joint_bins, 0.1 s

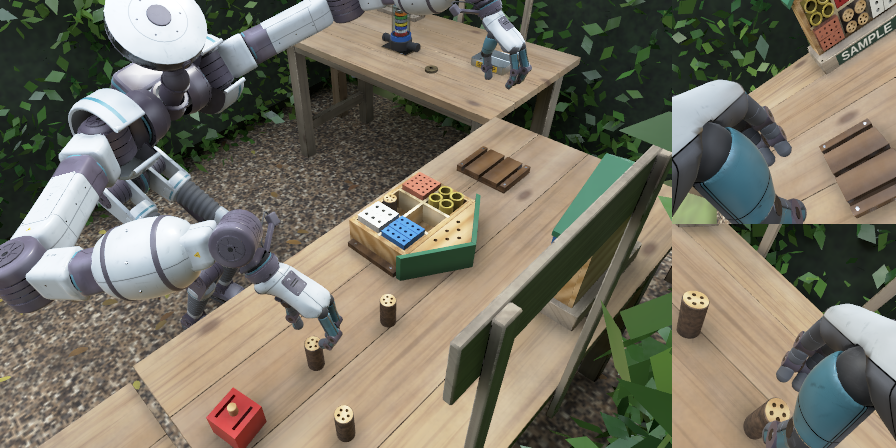R joints 129 65 -80 96 73 -70 33, 845 -413 113, 0 1 -100, 100 -1 0, 47, tips 21 24 153, 30 92 155, 6 91 155. L joints 153 51 -106 62 107 -65 -9, 940 470 244, 1 0 -100, -95 30 0, 51, tips 21 -23 153, 30 -94 155, 6 -94 154. Torso joints 249. Camera 1230 -882 940, -40 62 -68, 87 49 -7

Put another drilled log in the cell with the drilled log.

128 128 128 128 128 128 128 100 128 128 128 128 128 128 128 128 128 128 128 128 128 128 128 128 108 128 128 128 128 128 128 128 128 128 128
